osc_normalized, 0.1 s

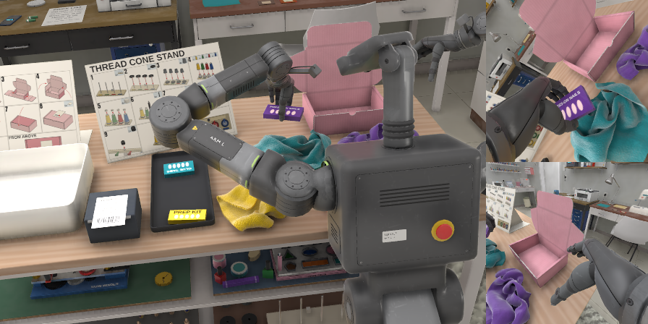R 610 -244 174, -15 56 -81, 89 43 14, 96, tips 15 -12 123, 21 104 125, 4 107 125, -13 107 122, -28 104 102. L 506 177 133, 1 6 -100, -94 34 1, 55, tips 15 -13 124, 21 -83 126, 4 -84 125, -12 -85 122, -27 -79 109. Base. Camera -812 390 856, 83 -5 -56, -10 -99 -5

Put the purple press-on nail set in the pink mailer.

[0.000, 0.000, 0.000, 0.000, 0.000, 0.000, -1.00, 0.000, 0.000, 0.000, 0.000, 0.000, 0.000, 0.000, 0.000, 0.000, 0.000, 0.000, 0.000, 0.000, 0.000, 0.000, 0.071, -0.132, -0.003, 0.002, 0.005, 0.040, 0.16, 0.000, 0.000, 0.000, 0.000, 0.000, 0.000, 0.000, 0.000, 0.000, 0.000, 0.000, 0.000, 0.000, 0.000, 0.000, 0.000, 0.000, 0.000]
